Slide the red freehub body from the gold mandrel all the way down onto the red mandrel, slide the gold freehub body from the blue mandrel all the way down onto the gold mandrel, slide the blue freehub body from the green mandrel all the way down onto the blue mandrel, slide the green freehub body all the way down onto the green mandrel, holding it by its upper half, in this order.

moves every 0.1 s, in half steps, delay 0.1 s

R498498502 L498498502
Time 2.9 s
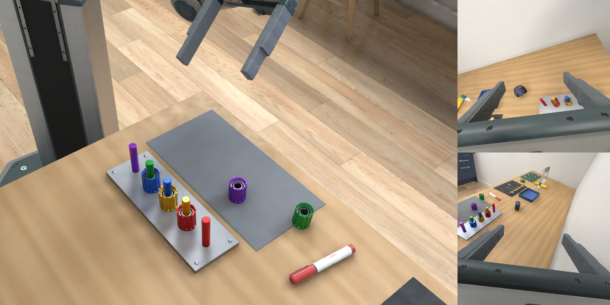C544 R377623400574547452451488414128e322650494 L498627428454549426428528563128e489650527

L494508498502496500500
L490526490508488502500
L484548482514478502500
L480564474520468504460
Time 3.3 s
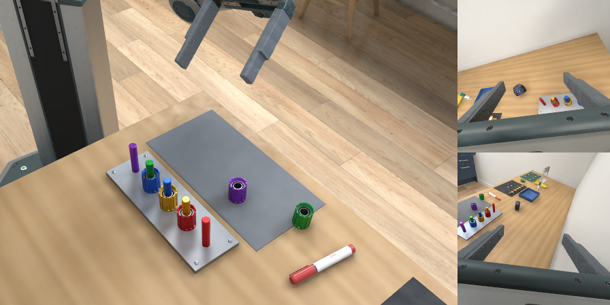C544 R377623400574547452451488414128e322650494 L497629427456551426426526561128e488651527

L478572472524462504460
L476572472526460504460
L478570474526460504461
L480568476526458504500
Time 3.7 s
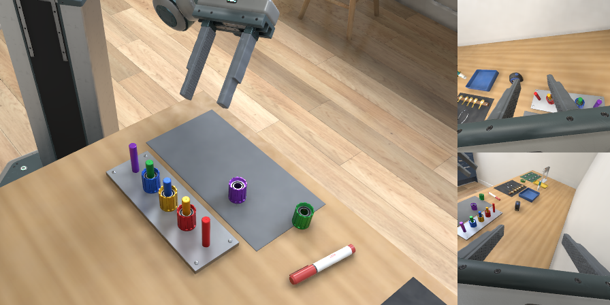C544 R377623400574547452451489414128e322650494 L494642422471560426413516547049e477655526

L482568478526458504500
R498498504 L482566480526458504500
L482564482526458504500
L482564482526458504500
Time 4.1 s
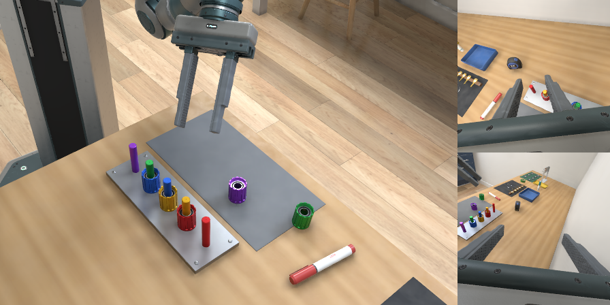C544 R377623400574547452451488414128e322650494 L491653418486570430404508528049e468658522

L484566484526458504500
L484568484526460504500
L484570486526460506500
L484572486526460504500e407508439
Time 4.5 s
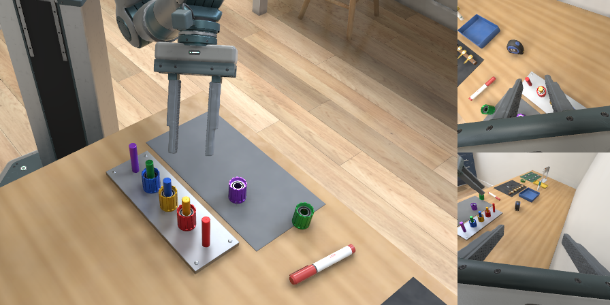C544 R377623400574547452451488414128e322650494 L489664415498579439400502506049e457661516

L486576488526460504500e381504427
L484580492526460504500e361498419
L488574496522464504500e369490423
L490562500518472502500e389486435
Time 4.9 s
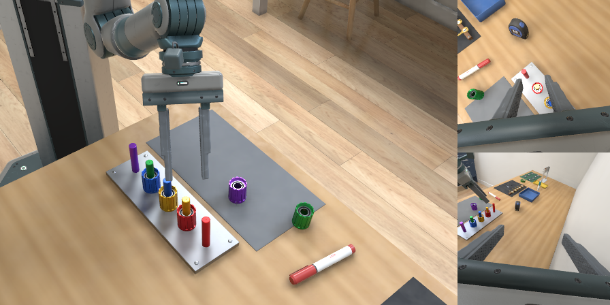C544 R377623400574547452451489414128e322650494 L487676413507586450401500485049e439661505

L496544502512482500500e420486453
L498524504508490500500
hold
hold
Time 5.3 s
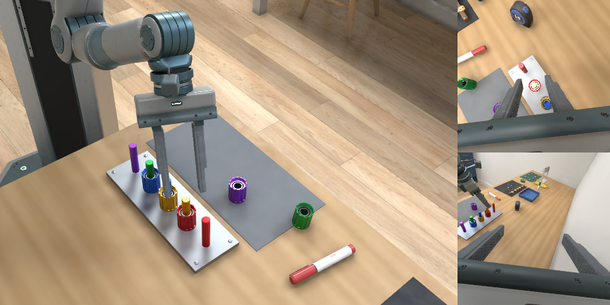C544 R377623400574547452451489414128e322650494 L487682413510589456403500477049e429659499

hold
hold
L498498502
hold
hold
L498496504
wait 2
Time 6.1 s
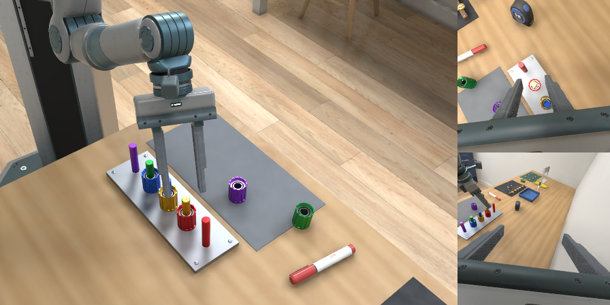C544 R377623400574547452451489414128e322650494 L486682413510589456403500477049e429659499

hold
L500502502
L500518502
L502540502
L502564502
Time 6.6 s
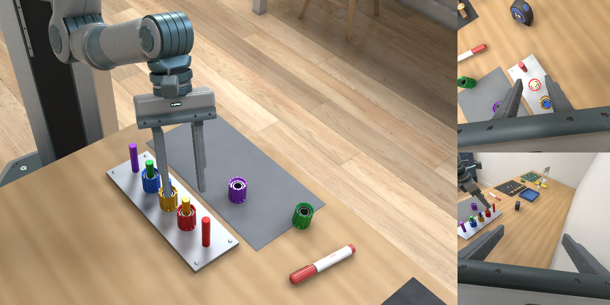C544 R377623400574547452451489414128e322650494 L487683413510589456403500477049e428659500

L502580502e494504530
L502574502e496504528
L500560502e498504522
L498536502
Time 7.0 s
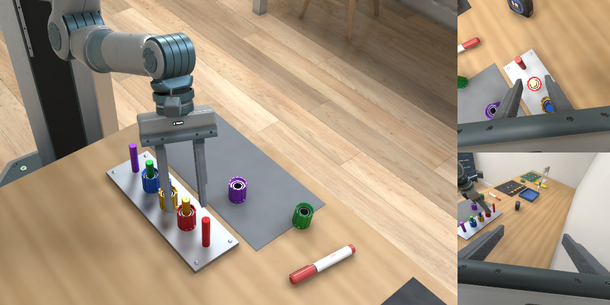C544 R377623400574547452451489414128e322650494 L487695413510589456403500477049e427660504

L498518502
hold
L500500502500500500460
L500498502500500500460
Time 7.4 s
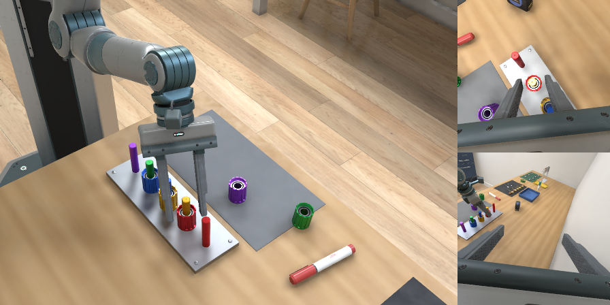C544 R377623400574547452451489414128e322650494 L487698413510589456403500477049e427660505

L500498502500500500460
L498498502500500500490
L500498502500500500490
L500498502500500500490
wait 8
L500480502
L500462502
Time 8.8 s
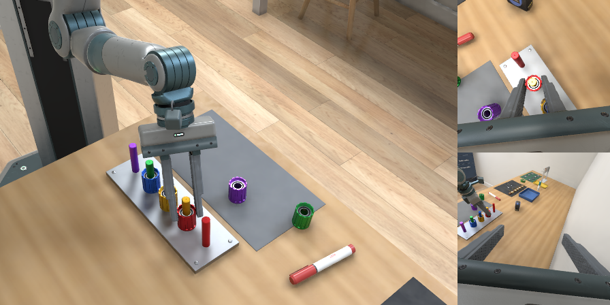C544 R377623400574547452451489414128e322650494 L487698413510589456403500477034e427660505

L500432502
L500412502e512496470
L500404502e514494466
L502408502e516494462
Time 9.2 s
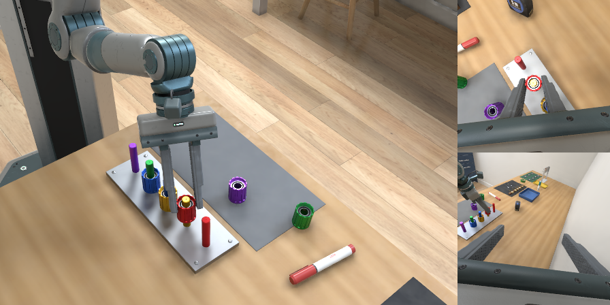C544 R377623400574547452451489414128e322650494 L487689413510589456403500477034e428659501

L504424498e510492456
L510442490e503490450
L524462472e503484436
L536478454e517482428
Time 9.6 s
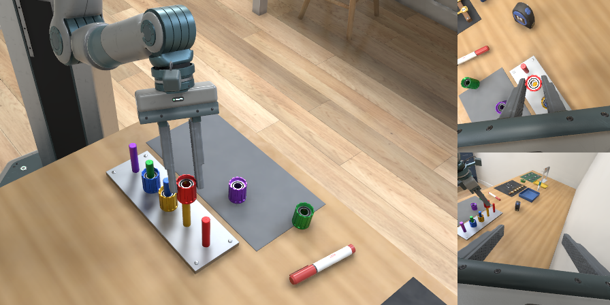C544 R377623400574547452451488414128e322650494 L488678412510589456403500477034e429659496

L545494442
L545506444
L532514460
L518516478
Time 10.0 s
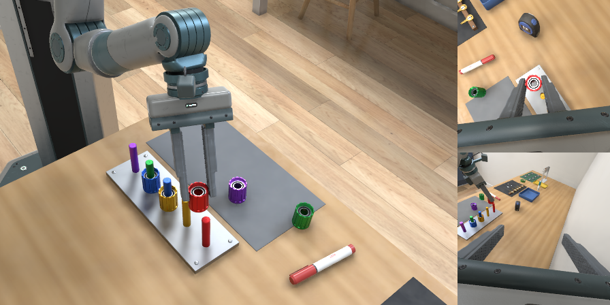C544 R377624400574547452451489414128e322650494 L495677403510590457403500477034e434655484

L506512494
L500506500
hold
hold
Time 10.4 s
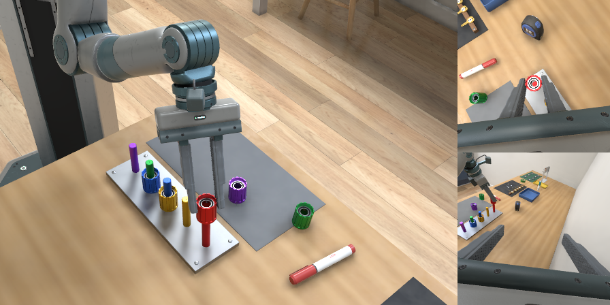C544 R377623400574547452451488414128e322650494 L496679402510589456403500477034e435655484

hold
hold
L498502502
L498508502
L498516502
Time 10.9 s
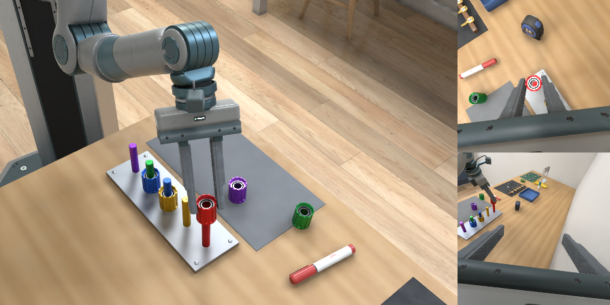C544 R377623400574547452451489414128e322650494 L496680402510589456403500477034e434656485

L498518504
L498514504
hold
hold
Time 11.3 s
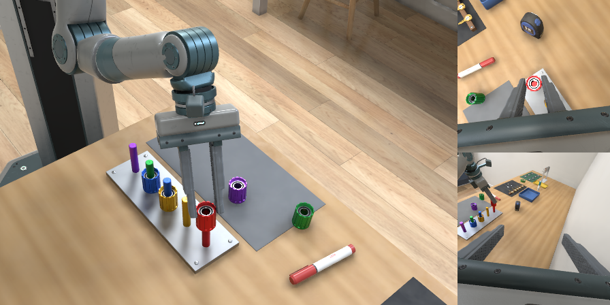C544 R377623400574547452451489414128e322650494 L496682402510589456403500477034e434656486

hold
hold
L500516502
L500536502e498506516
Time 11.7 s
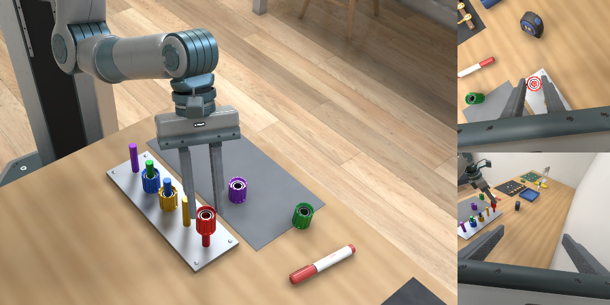C544 R377623400574547452451489414128e322650494 L496683402510589456403500477033e434656486

L500560502e496508524
L500580502e494510530
L500574500e494508524
L500558502e494506520
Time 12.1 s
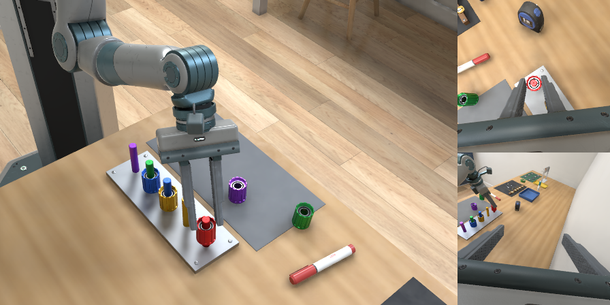C544 R377623400574547452451489414128e322650494 L496692402510590457403500477034e433657489

L500536502
L500526502500500498515
hold
hold
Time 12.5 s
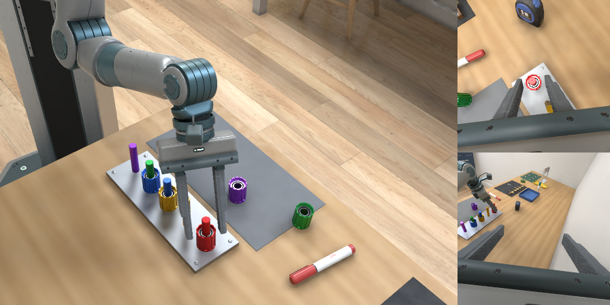C544 R376624400574547452451489414128e322650494 L496699402510589456403500477049e432658492

hold
hold
hold
hold
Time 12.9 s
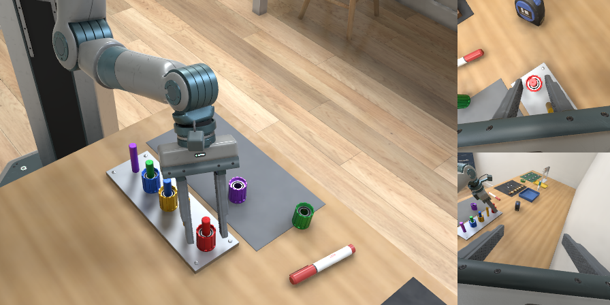C544 R377623400574547452451488414128e322650494 L496699402510589456403500477049e433658491

hold
hold
L500480502
L498458504
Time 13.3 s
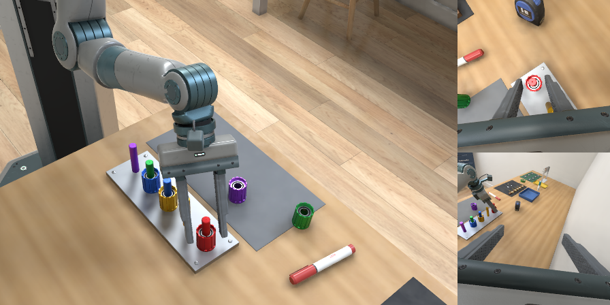C544 R377623400574547452451489414128e322650494 L496699401510589456403500477049e432658491

L496426508
L488406516e498494480
L468410540e482498502
L447430567e462504530
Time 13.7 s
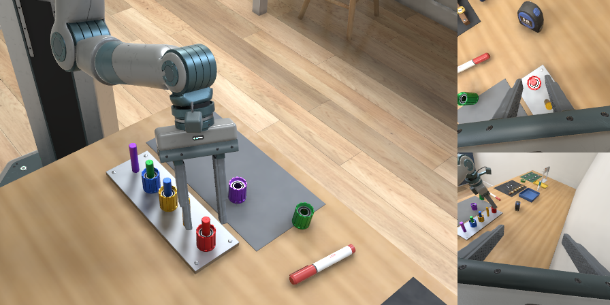C544 R377623400574547452451489414128e322650494 L495686403511589456403501477049e432657489

L429460591502500502500e439508559
L421488599e445514591
L425520595e473520624
L435550583e502522644
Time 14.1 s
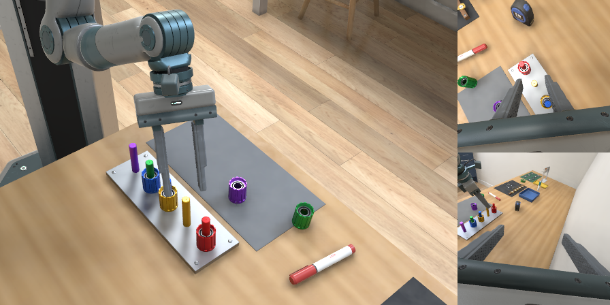C544 R377623400574547452451489414128e322650494 L485682415510589456403500477049e425658497

L455572558502500500500e515516624
L476580532e521508594
L488572512e517504558
L496556504500500502500e514502534
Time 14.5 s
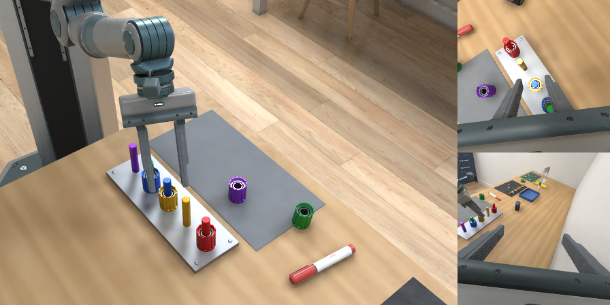C544 R377623400574547452451488414128e322650494 L478694424511590458403501477049e426661519

L498534504
hold
hold
L500500502500500500460
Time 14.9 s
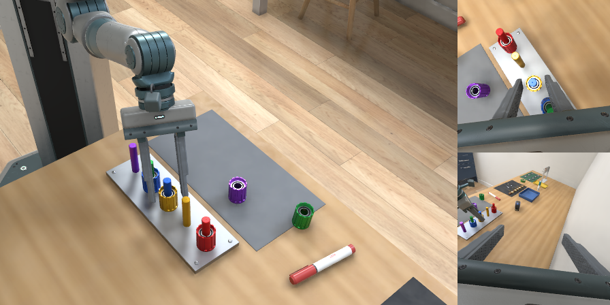C544 R377623400574547452451489414128e322650494 L478698424510590457403500477049e427661521

L500498502500500500460
L500498500500500500463
hold
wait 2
L500482502
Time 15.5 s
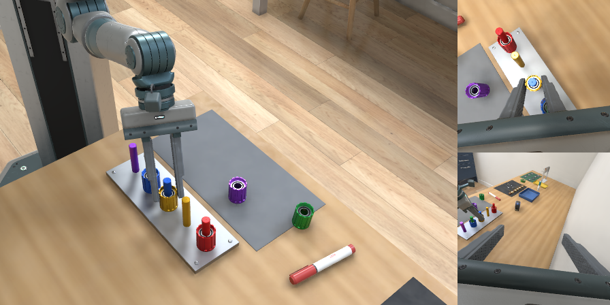C544 R377623400574547452451489414128e322650494 L478699424510590458403500477034e427661521

L500462502
L500432502
L500412502e512500468
L500404502e504498458
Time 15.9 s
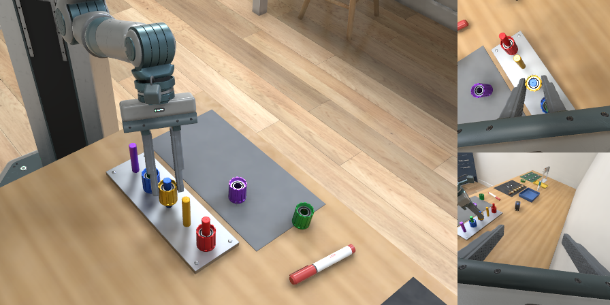C544 R377623400574547452451489414128e322650494 L478691424509590458403499477034e427661518

L500408502e489494442
L504424498e485494440
L508442490
L524462472e509494434
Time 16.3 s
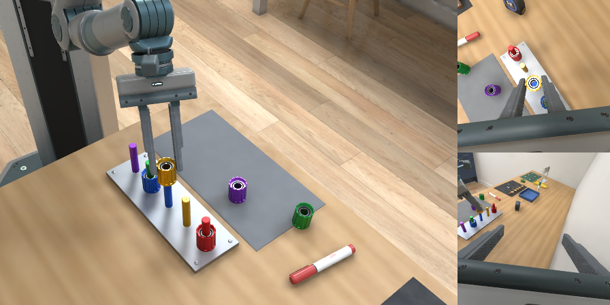C544 R377623400574547452451489414128e322650494 L478678424510590457403500477034e426660510

L539478452e509490418
L547494444e513488418
L545506446
L532514462
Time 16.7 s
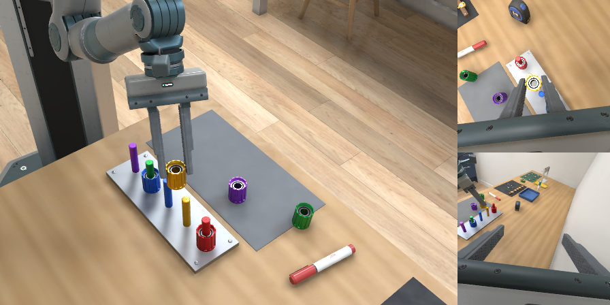C544 R377623400574547452451489414128e322650494 L485677416510590458403500477034e429659498

L518518478
hold
L502506498
hold
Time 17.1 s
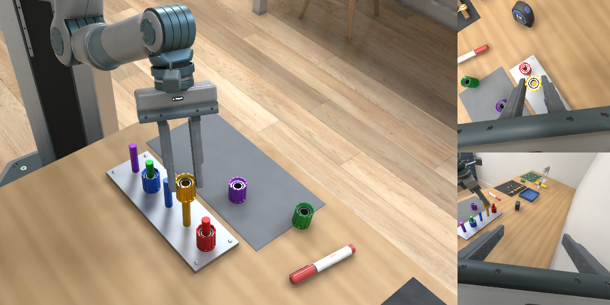C544 R377623400574547452451488414128e322650494 L487679413510590458403500477034e430659497

hold
hold
hold
L498502504
L498508504
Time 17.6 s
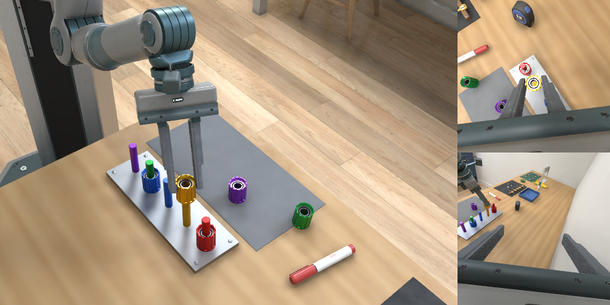C544 R377623400574547452451489414128e322650494 L487679413510590458403500477034e430659497

L498516504
L498520502
L498516502
hold
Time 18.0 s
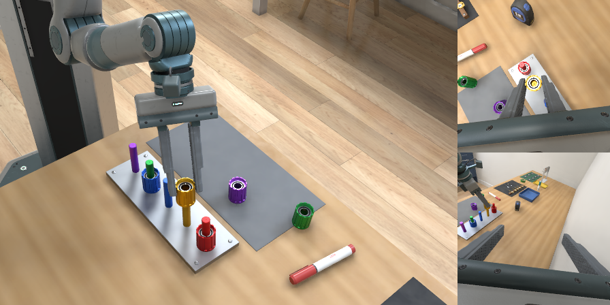C544 R377623400574547452451489414128e322650494 L487682413510590458403500477034e429659498

hold
hold
hold
L500514502
L500534502
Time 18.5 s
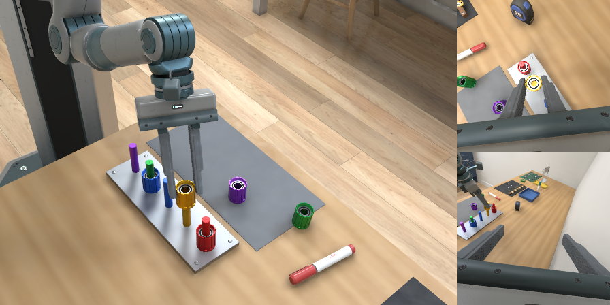C544 R377623400574547452451489414128e322650494 L487683413510590458403500477034e429659498

L500560502e494506526
L500576502e494506532
L500572502498500498500
L500558502
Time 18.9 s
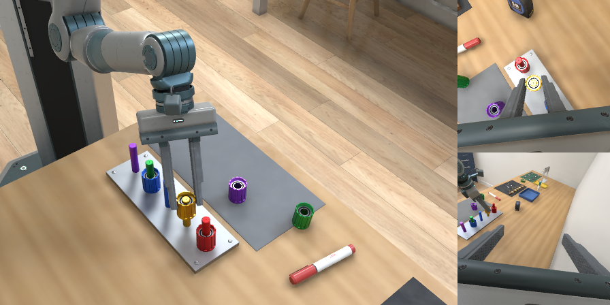C544 R377623400574547452451489414128e322650494 L487694413510590458403500477034e428660503

L500536502
L500520502500500500515
hold
L498502502
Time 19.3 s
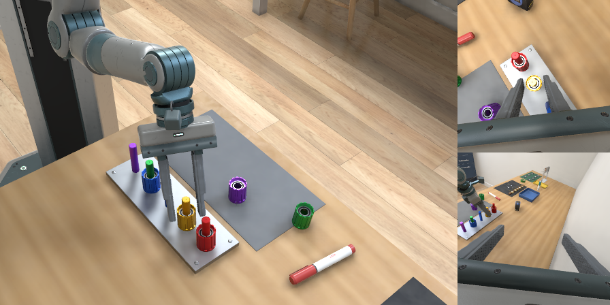C544 R377623400574547452451489414128e322650494 L487699413511590457403500477049e427660504

L498500502
hold
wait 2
L498480502
L498458502
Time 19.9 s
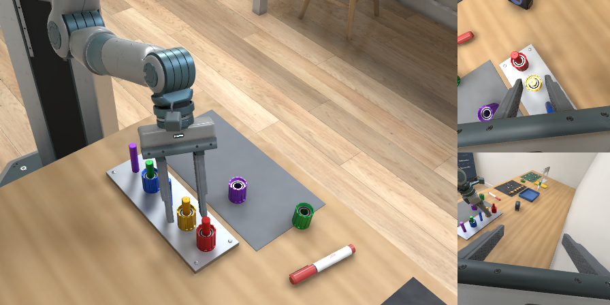C544 R377623400574547452451489414128e322650494 L487699413510590457403500477049e427660504

L496426506e506498480
L488406516e504498480
L470410542e486498504
L449430567e480504544
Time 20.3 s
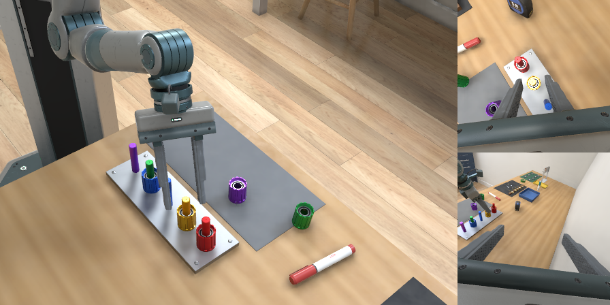C544 R377623400574547452451489414128e322650494 L485687415511590457403500477049e427660502

L431460589e491510598
L423486599e513512640
L427520595e518506658
L435550583e524498656
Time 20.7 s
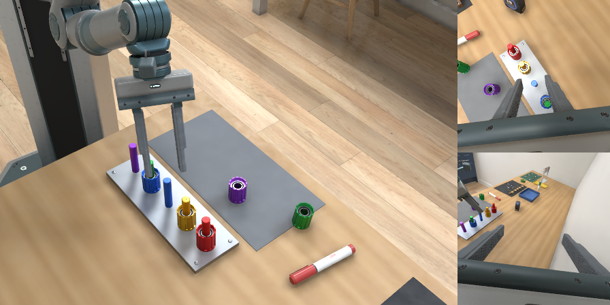C544 R377623400574547452451489414128e322650494 L476682426511590457403501476049e425661514

L453574558e527494628
L474580532e527494592
L490572514e519494554
L496556506
